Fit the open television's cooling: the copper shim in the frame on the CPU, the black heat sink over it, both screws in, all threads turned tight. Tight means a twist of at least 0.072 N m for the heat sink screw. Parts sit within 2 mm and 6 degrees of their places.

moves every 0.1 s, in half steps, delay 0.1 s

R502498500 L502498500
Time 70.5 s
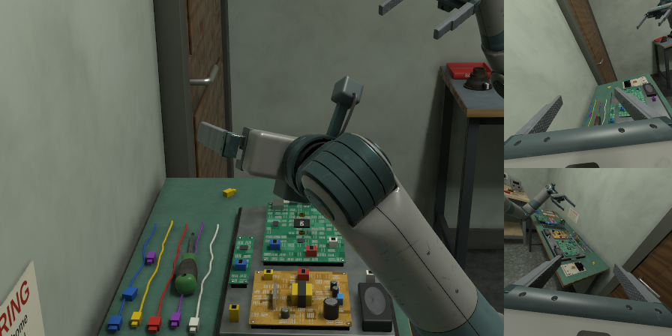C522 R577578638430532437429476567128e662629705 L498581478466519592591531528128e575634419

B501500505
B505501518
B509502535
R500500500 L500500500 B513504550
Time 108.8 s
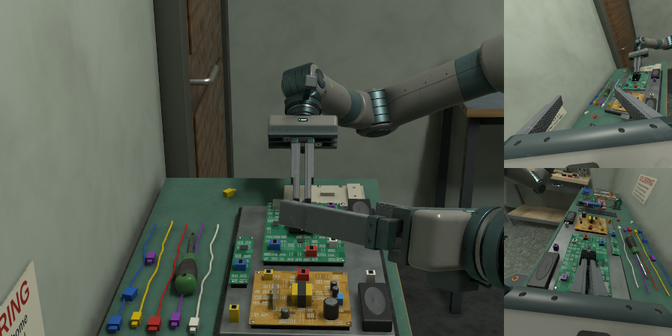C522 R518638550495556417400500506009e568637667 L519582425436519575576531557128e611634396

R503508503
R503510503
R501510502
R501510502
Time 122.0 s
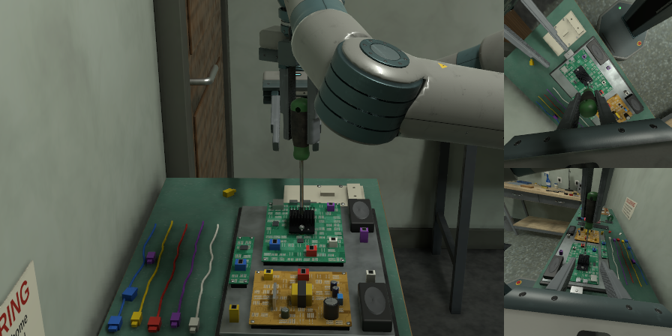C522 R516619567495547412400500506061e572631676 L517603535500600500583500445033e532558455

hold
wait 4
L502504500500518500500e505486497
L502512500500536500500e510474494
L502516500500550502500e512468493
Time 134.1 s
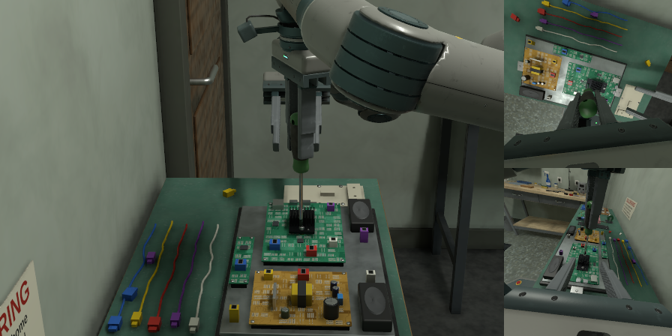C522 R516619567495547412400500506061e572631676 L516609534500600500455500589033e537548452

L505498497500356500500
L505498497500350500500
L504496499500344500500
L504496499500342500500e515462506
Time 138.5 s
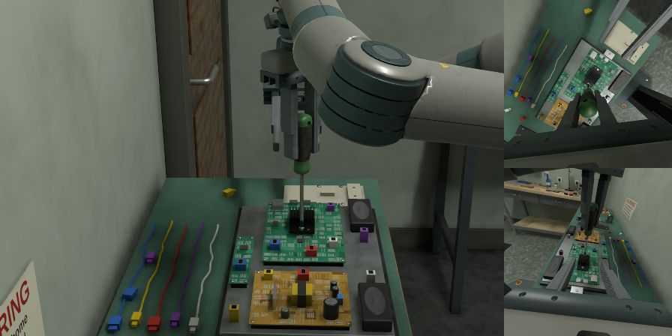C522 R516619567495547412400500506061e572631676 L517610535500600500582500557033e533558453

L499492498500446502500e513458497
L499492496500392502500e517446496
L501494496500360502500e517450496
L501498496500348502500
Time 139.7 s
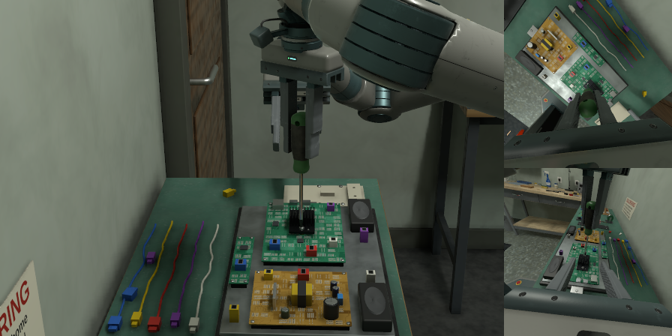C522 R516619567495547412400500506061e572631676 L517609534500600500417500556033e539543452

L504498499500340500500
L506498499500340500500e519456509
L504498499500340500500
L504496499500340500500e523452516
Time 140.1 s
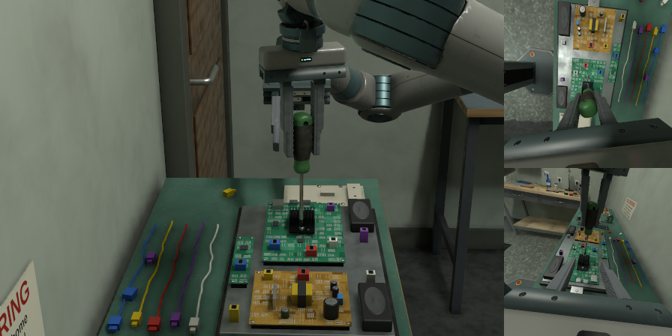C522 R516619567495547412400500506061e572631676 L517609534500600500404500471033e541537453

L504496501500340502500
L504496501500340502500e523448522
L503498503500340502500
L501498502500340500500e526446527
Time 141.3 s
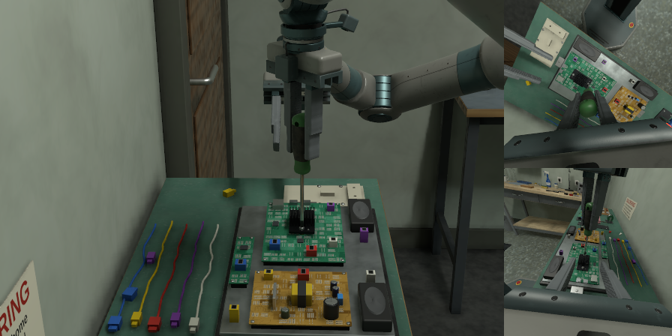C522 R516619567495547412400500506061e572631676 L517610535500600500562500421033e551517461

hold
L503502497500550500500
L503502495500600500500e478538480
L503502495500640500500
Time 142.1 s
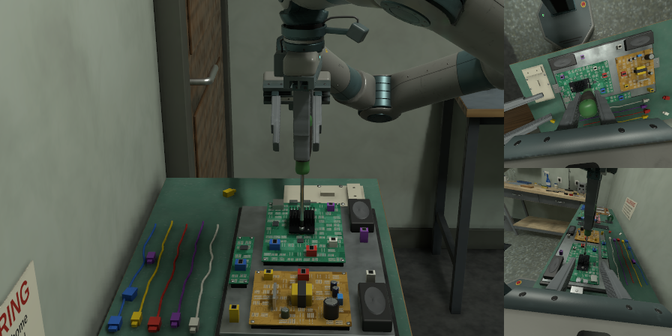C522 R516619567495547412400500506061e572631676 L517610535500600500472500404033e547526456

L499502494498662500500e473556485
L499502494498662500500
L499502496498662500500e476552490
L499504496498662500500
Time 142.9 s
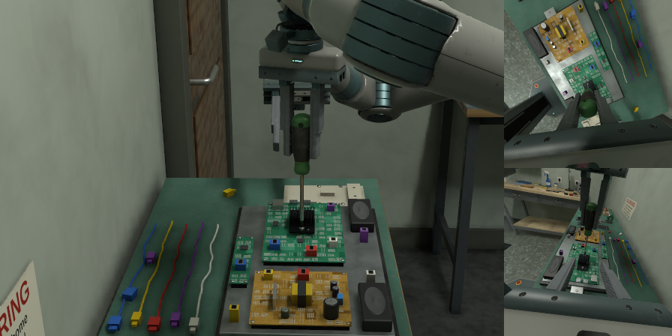C522 R516619567495547412400500506061e572631676 L517610534500600500412500547033e539542452

L499504498498662500500e482544500
L499504498498662500500
L500504498498662500500e483542502
L500504498498660500500
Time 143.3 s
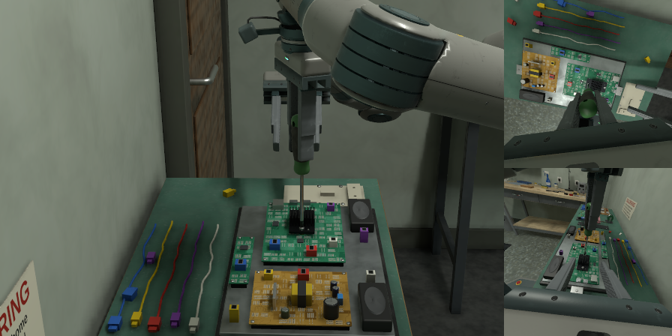C522 R516619567495547412400500506061e572631676 L517610535500600500481500598033e536548452

L500504498498658500500e486536505
L500504498498656500500
L500504498498652500500
L502500499498616500500
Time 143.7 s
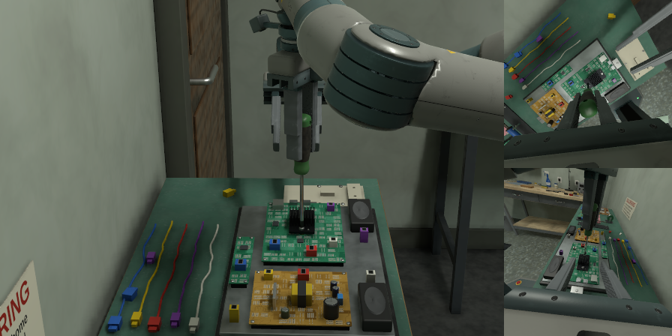C522 R516619567495547412400500506061e572631676 L517610535500600500562500578033e534554453

L501494496
L501492496500492502500e502494500
L499492494500424502500e507478498
L501494494500376502500e511466497
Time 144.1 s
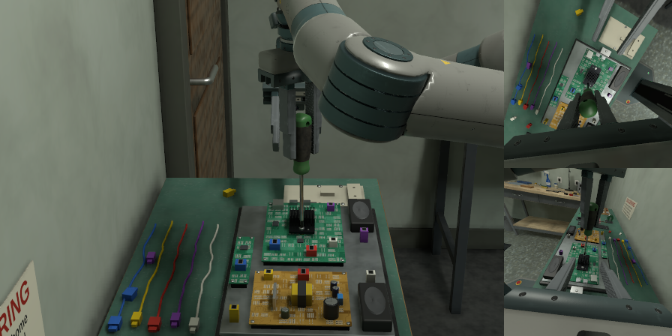C522 R516619567495547412400500506061e572631676 L517610535501600500583499556033e533557453

L501496496498352501500
L503498497500344502500e513466499
L501498496500340500500
L501498496500340502500e515462499
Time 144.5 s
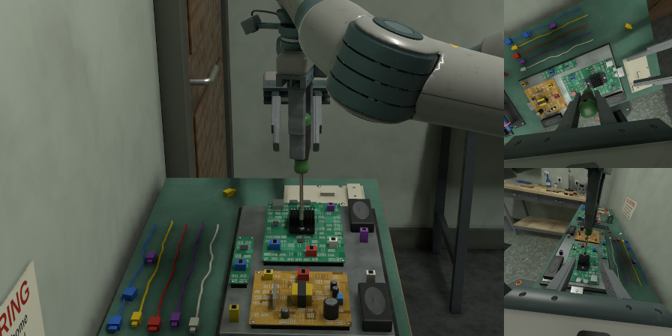C522 R516619567495547412400500506061e572631676 L516609535500600500518500598033e535552452

L503498495500340500500
L505498495500340502500e514462501
L505498497500340500500e516460502
L505498497500340500500
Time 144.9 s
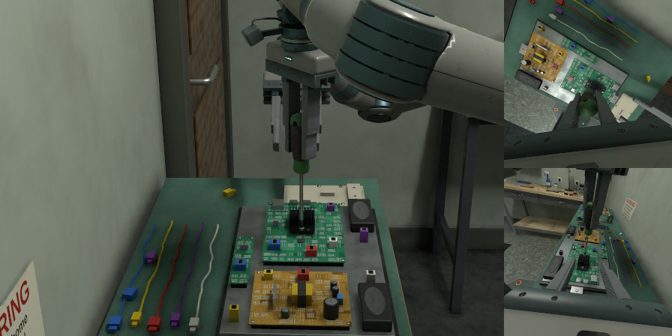C522 R516619567495547412400500506061e572631676 L516609534500600500435500576033e538546452

L505498497500340500500
L504498499500340500500e517458508
L504498499500340500500
L504496499500340500500e521450515
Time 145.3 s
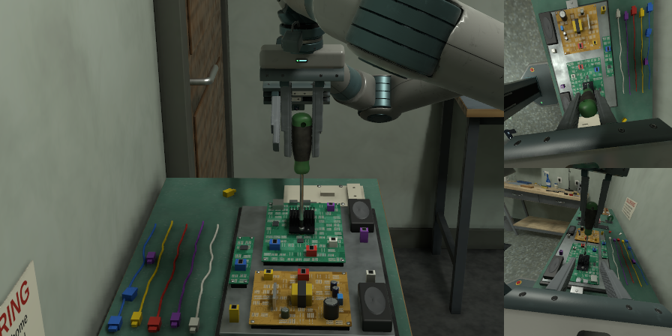C522 R516619567495547412400500506061e572631676 L517609534500600500400500497033e540539452

L504496501498340500500
L504498501498340501500e522450520
L504498501500340502500
L504498501500340502500e526448521
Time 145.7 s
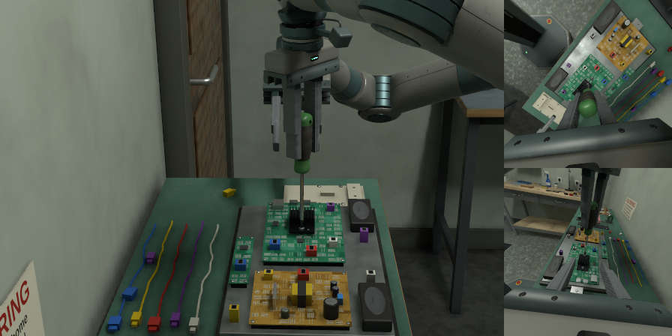C522 R516619567495547412400500506061e572631676 L517609534500600500439500420033e544531455

L504498501500340502500
L502498500500340500500e529444532
L502498500500342502500
L500502500500378502500
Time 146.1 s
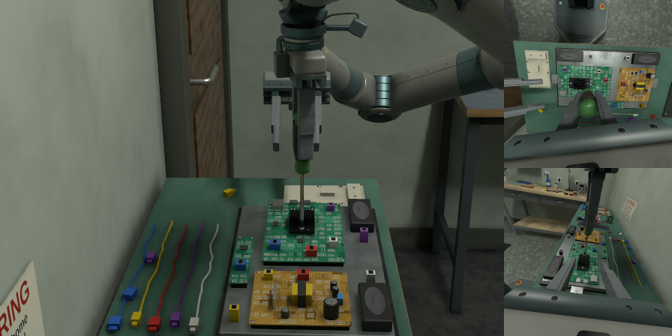C522 R516619567495547412400500506061e572631676 L517609535500600500524500403033e549522458

L500506500
L500506498
L500506498500490500500
hold
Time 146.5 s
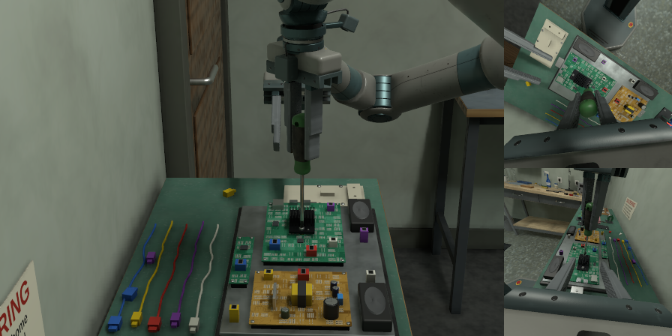C522 R516619567495547412400500506061e572631676 L517610535500600500561500421033e551517461

hold
hold
L503504497498550501500
L503504497498600501500e476538482
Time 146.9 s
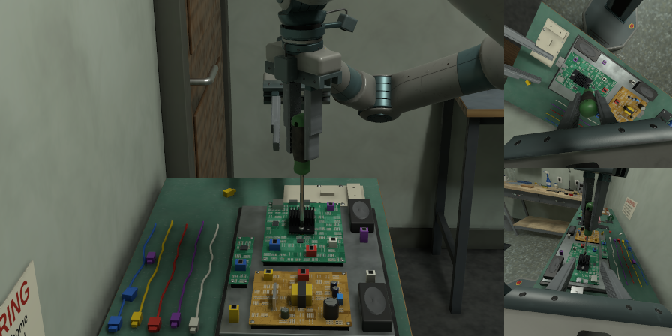C522 R516619567495547412400500506061e572631676 L517610535500600500562500421033e551517461

L503504495500640500500e469552474
L501504494500656500500
L501504494500660498500e467560474
L501502494498662500500
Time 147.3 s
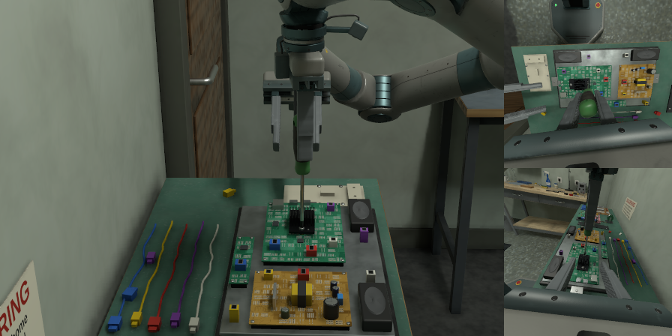C522 R516619567495547412400500506061e572631676 L517610535500600500494500400033e548523457

L501502494498662500500e470558480
L499502496498664500500e471556485
L499502496498664500500
L499502496499664498500e476552490
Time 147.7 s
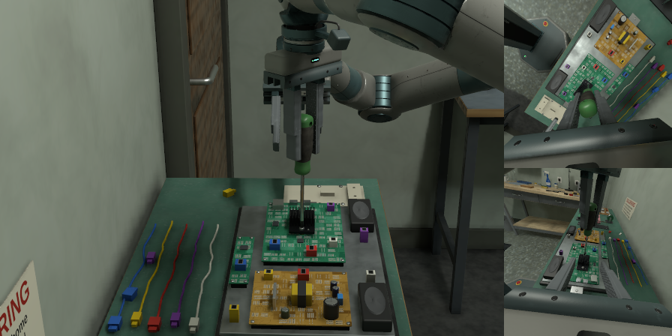C522 R516619567495547412400500506061e572631676 L517610535500600500419500441033e544532454

L499502496500662500500
L499502496500662500500e479550493
L499502498500662500500
L499502498498662500500e478548499
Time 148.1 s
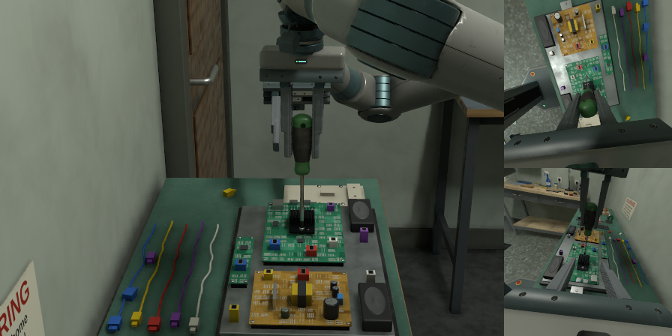C522 R516619567495547412400500506061e572631676 L517610534500600500403500526033e540540452

L499502498498662500500
L500502500498662500500e481544502
L500502498498664500500
L500502498498664500500e485538503
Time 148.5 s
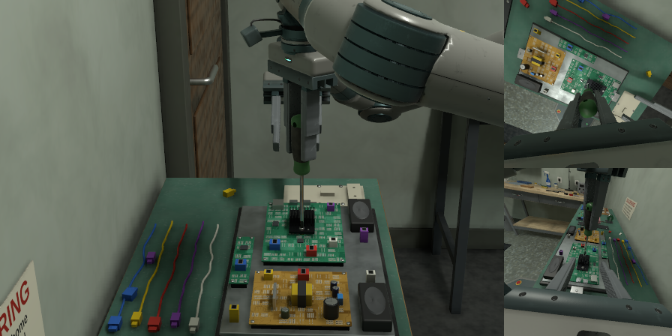C522 R516619567495547412400500506061e572631676 L517610535500600500459500591033e537547452

L500502498498660500500
L502502499498658500500
L502502499498656500500e485540504
L502502499498652500500
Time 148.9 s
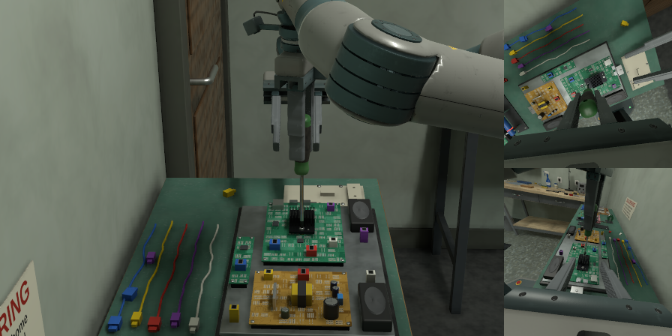C522 R516619567495547412400500506061e572631676 L517610535500600500544500590033e535552453

L502498499498618500500
L501492496498568500500
L501492496500492500500e502494500
L501492496500424502500e509474498
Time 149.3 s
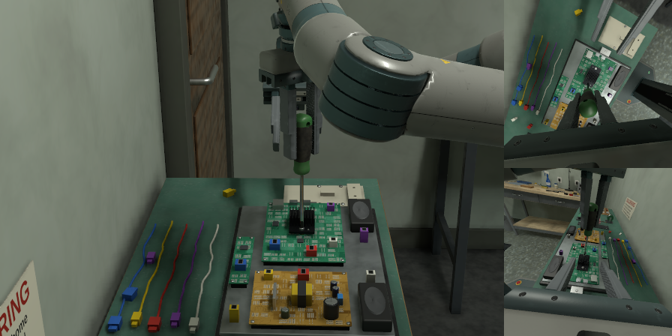C522 R516619567495547412400500506061e572631676 L517610535500600500587500550033e533557453

L501494496500374502500e511466498
L501496496500352502500
L501496496500344500500e511470497
L501498496500342500500
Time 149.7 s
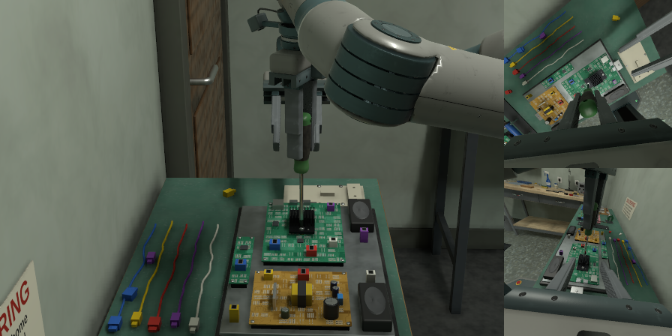C522 R516619567495547412400500506061e572631676 L516609535500600500539500592033e535553453

L503498497501340502500e515464497
L503498495500340502500
L505496497500340502500e516460500
L505496497500340500500
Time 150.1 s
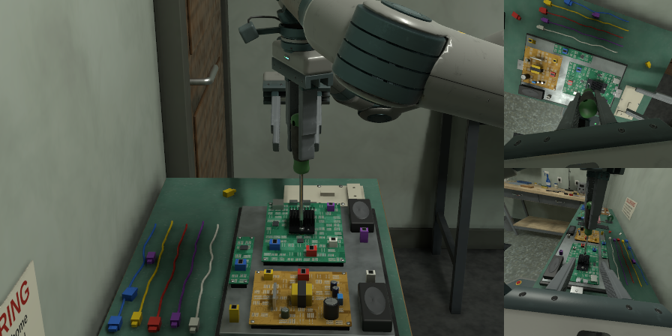C522 R516619567495547412400500506061e572631676 L517609534500600500453500588033e537547452

L505498497500340500500e517458504
L504498499502340500500
L504498499500340502500e519454507
L506498499500340500500
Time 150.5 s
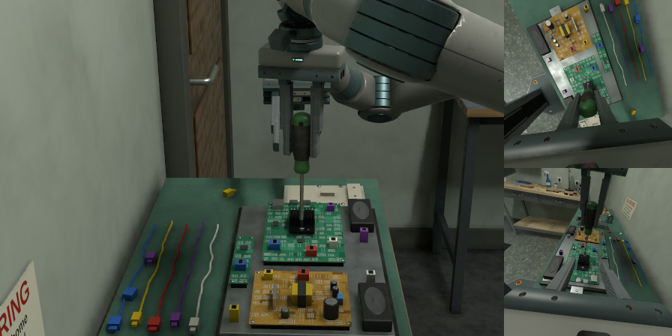C522 R516619567495547412400500506061e572631676 L517609534500600500402500519033e540540452

L504496499500340500500e520452513
L504498501502338500500
L504498501500338502500e524450518
L504498501500340502500
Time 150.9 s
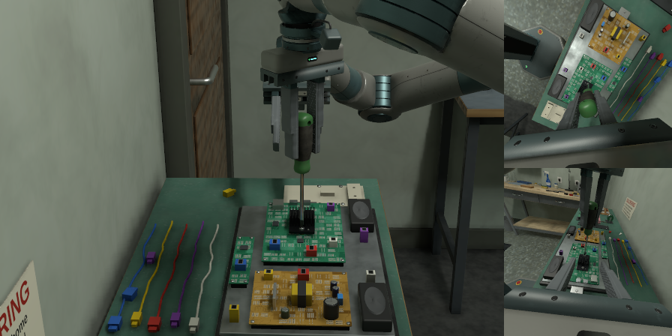C522 R516619567495547412400500506061e572631676 L517609534500600500424500436033e543533454

L504496501500340502500e525448525
L501496502500340500500
L501496502502340500500e528446529
L501498502502344500500
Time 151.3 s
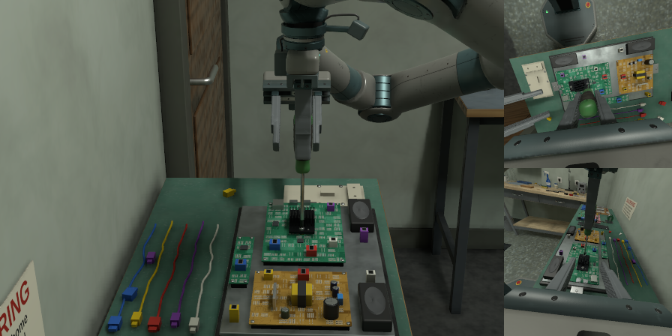C522 R516619567495547412400500506061e572631676 L517609535500600500502500400033e548524457

L502502500500380502500
L502506499500428502500
L500508498
hold
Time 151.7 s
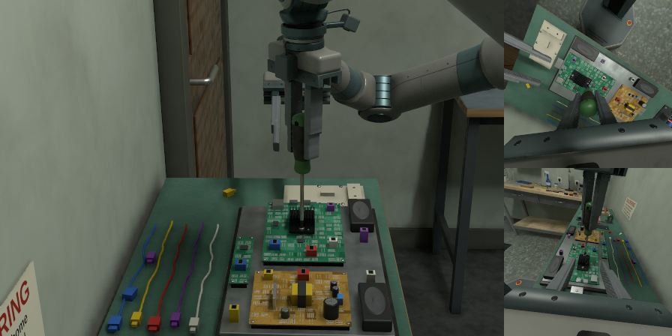C522 R516619567495547412400500506061e572631676 L517610535500600500560500420033e552517461

hold
hold
L503502497500546500500e489516495
L503502497500592500500
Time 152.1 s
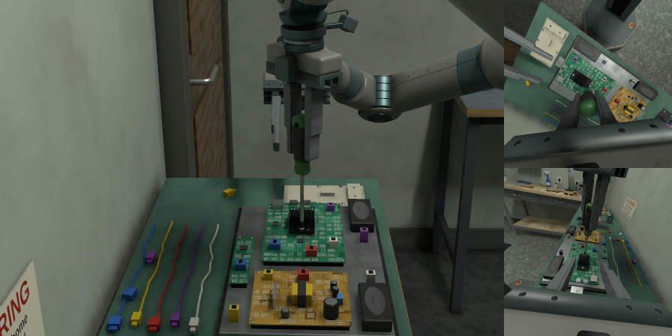C522 R516619567495547412400500506061e572631676 L517610535500600500561500421033e552517461

L503502497500628500500
L501502496500636500500e468552478
L501502494500626500500
L501502496500606500500
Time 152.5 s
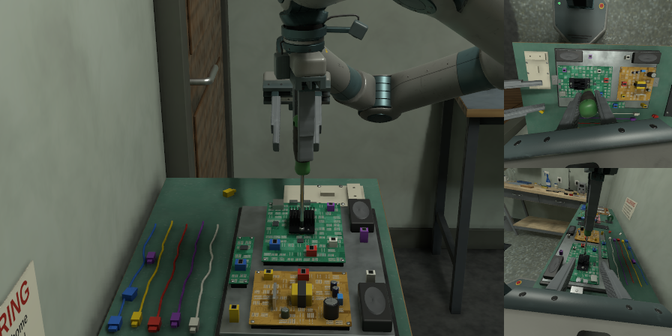C522 R516619567495547412400500506061e572631676 L517610535500600500502500400033e548523458

L501502496500580500500
L501502496500556500500
L501502496500542500500
L500502498500534500500
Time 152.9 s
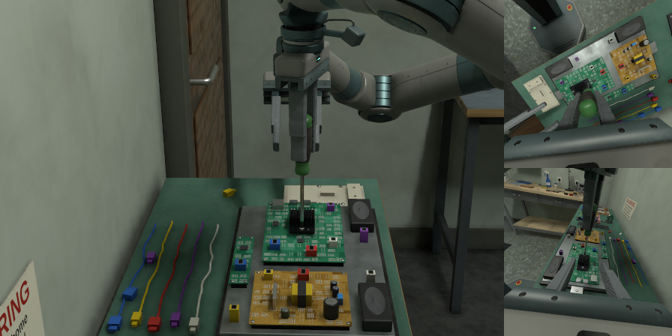C522 R516619567495547412400500506061e572631676 L517610535500600501460501408033e546528455

L502502499498532501500e493510502
L502502499498534501500
L501502496500550502500
L501502496500566500500e489522495
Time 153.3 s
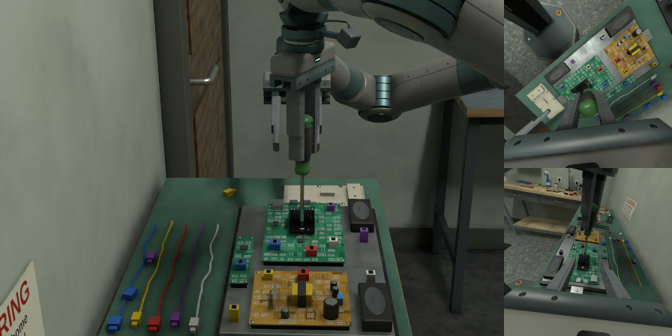C522 R516619567495547412400500506061e572631676 L517610535500600500444500417033e545530455

L499502496500580500500
L501502496500584500500
L501502496498572500500
L500502498498554500500
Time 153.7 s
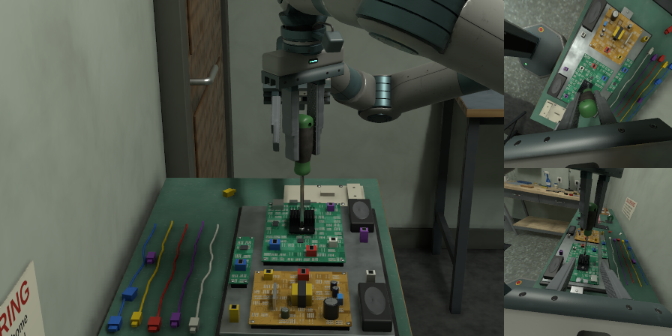C522 R516619567495547412400500506061e572631676 L517610534500600500415500447033e543533454

L500502498498540500500
L501502496500534500500
L501502496500532500500e494510501
L501502496500534500500
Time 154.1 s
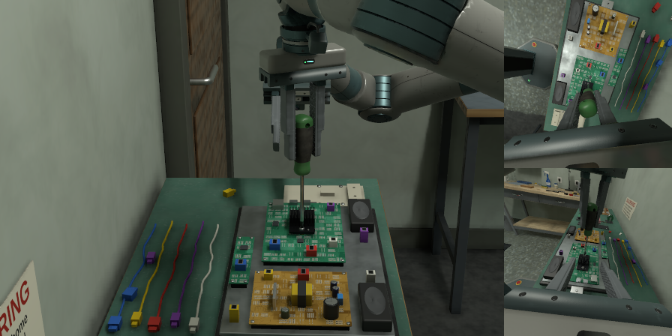C522 R516619567495547412400500506061e572631676 L517610534500600500405500468033e542536453

L500502498500548500500
L500502498498566501500
L500502498498580501500e487524501
L500502498500588500500
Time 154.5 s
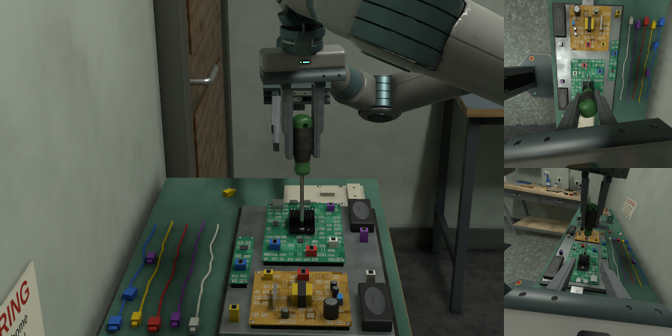C522 R516619567495547412400500506061e572631676 L517610534500600500400500494033e541538453

L500502498500590500500
L500502498500588500500
L502498499500492500500e500500502
hold
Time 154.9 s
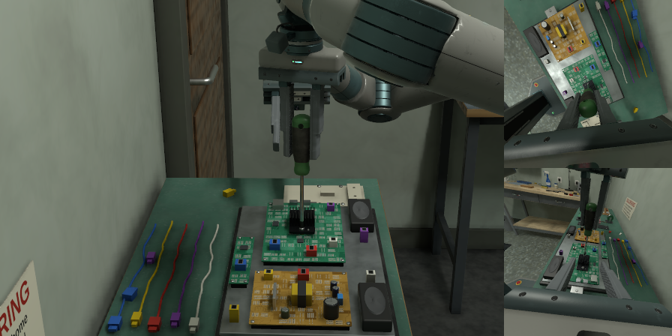C522 R516619567495547412400500506061e572631676 L517610534500600500408500539033e539542452

hold
hold
hold
L500500498500516500500
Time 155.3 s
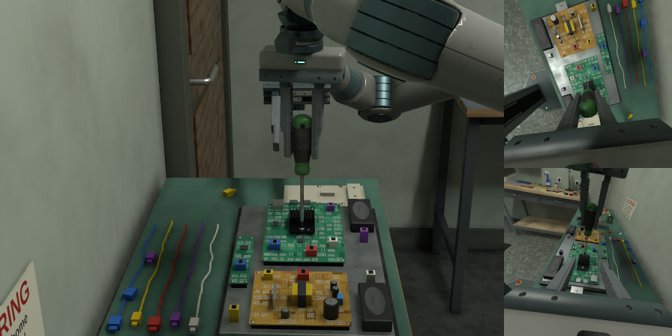C522 R516619567495547412400500506061e572631676 L517610534500600500402500521033e540540452

L500500498498536500500
L500502498498552500500
L500502498500554500500
L500502498500540500500
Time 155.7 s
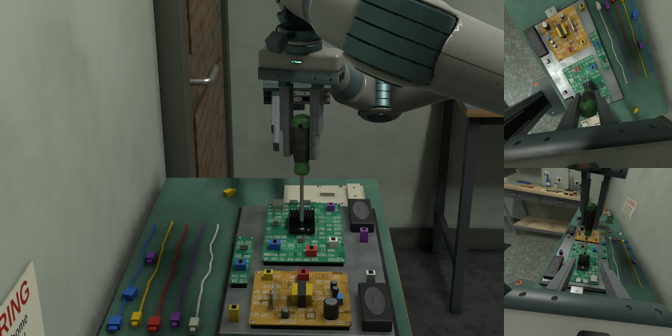C522 R516619567495547412400500506061e572631676 L517610534500600500408500538033e539542452

hold
hold
hold
hold
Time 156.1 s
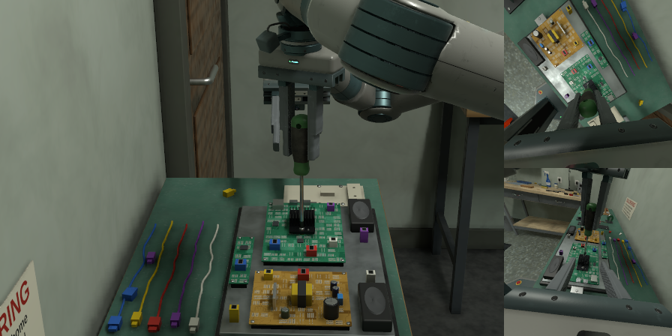C522 R516619567495547412400500506061e572631676 L517610534500600500413500550033e539543452

L502498499498496501500
L502496499500492502500
L502486499500490500500
L502476499500486500500e507480504
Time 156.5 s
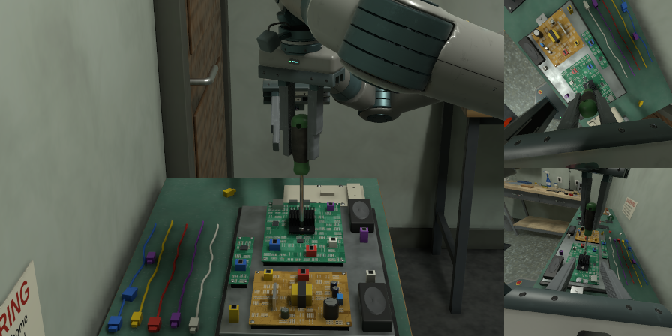C522 R516619567495547412400500506061e572631676 L517610534500600500412500548033e539543452

L502462499500452500500
L504458501500412502500
L505466514500380502500e518450521
L506478526500364502500e514448534
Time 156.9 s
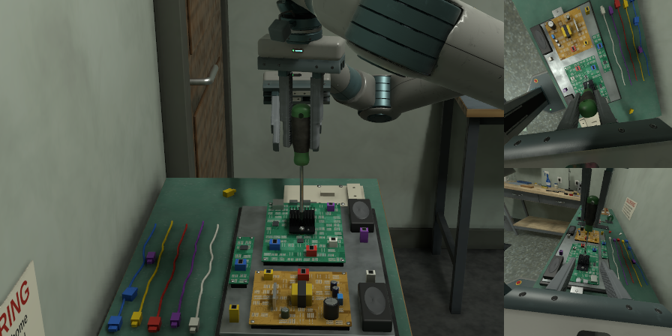C522 R516619567495547412400500506061e572631676 L517605534500600500402500520033e540539453

L507490539500360500500e511448548
L506496545500358500500e512450552
L507498547500358500500e513450557
L505498547500356502500e515450559
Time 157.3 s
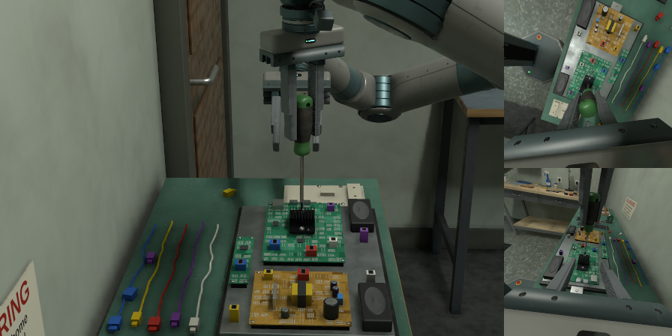C522 R516619567495547412400500506061e572631676 L517603540500600500416500446033e543530459

L505496547501356502500e516450561
L505498547501356502500e520450562
L504500542501356502500e522450561
L504506534502356500500e525452559
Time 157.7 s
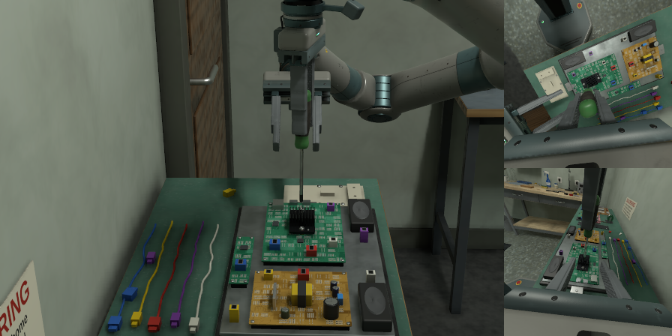C522 R516619567495547412400500506061e572631676 L518603548500600500480500402033e546521468

L503512521500356500500e526456554
L502516511500364500500e526462545
L501518504500400502500e514480528
L500516500e500500510
